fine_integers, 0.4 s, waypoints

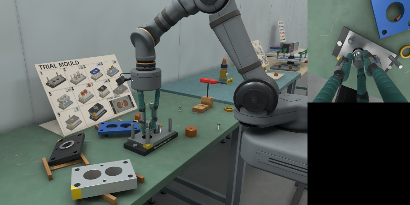R 469 206 73, 0 -1 -100, 94 -34 1, 29. Base. Camera -61 819 411, 60 -74 -30, -78 -63 -1
46904,20552,7326,25607,18012,-61,2886,0,0,0

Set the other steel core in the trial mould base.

46901,20556,6499,25685,18066,52,2306,-2,1,0
